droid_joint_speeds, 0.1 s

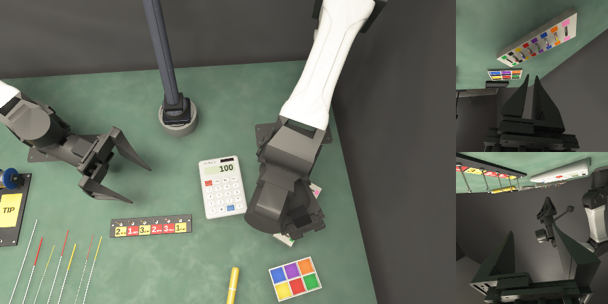R joints 51 -61 173 -11 78 -6, 206 -72 112, 45 88 -18, -89 44 -6, 75. L joints 27 -17 130 53 122 35, 281 267 81, 42 39 -82, -28 92 29, 13. Camera 393 120 701, -38 1 -92, 6 100 -2

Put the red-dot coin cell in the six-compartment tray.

[0.00, 0.00, 0.00, 0.00, 0.00, 0.00, 0.00, -0.03, 0.18, -0.06, 0.02, 0.03, 0.77, 0.83]
